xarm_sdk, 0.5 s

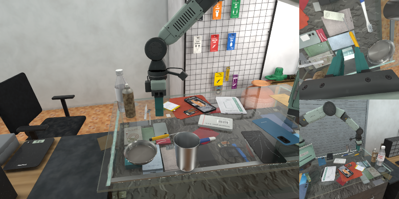R 405 -485 104, 10 6 -99, 76 63 12, 28. Camera 861 -116 441, -67 -60 -44, -64 76 -7
arm.set_servo_cartesian([405.0, -484.5, 103.7, 173.2, 0.8, 129.6])
arm.set_gripper_position(256)

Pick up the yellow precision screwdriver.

arm.set_servo_cartesian([440.0, -474.6, 60.7, 179.9, 0.2, 147.0])
